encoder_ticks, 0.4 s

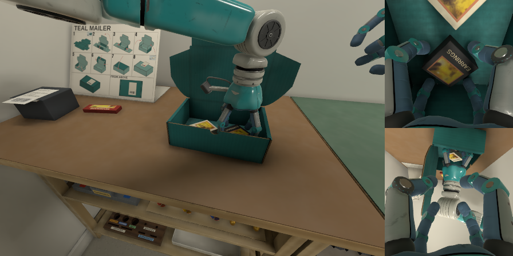R joints 54 63 -43 91 120 -67 -112, 507 -219 218, 7 77 -64, -78 44 44, 44, tips 0 -29 123, 28 0 123, 0 28 123, -28 0 123. L joints 81 7 -81 54 84 -78 -77, 498 -24 32, 0 1 -100, 75 66 0, 68, tips 0 41 123, 40 0 123, 0 -40 123, -40 0 123. Torso joints 495. Base. Head 13 34. Camera 163 19 257, 81 18 -56, 22 -98 0
2665,2770,1559,3079,3413,1283,778,44,0,-29,123,28,0,123,0,28,123,-28,0,123,2972,2127,1124,2657,3005,1162,1176,68,0,41,123,40,0,123,0,-40,123,-40,0,123,495,0,0,2048,2191,2439

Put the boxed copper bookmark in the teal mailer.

2666,2769,1559,3079,3412,1283,779,44,0,-29,123,28,0,123,0,28,124,-29,0,123,3024,2205,1174,2762,3032,1089,1209,68,0,41,123,40,0,123,0,-41,123,-41,0,123,495,0,0,2048,2192,2438
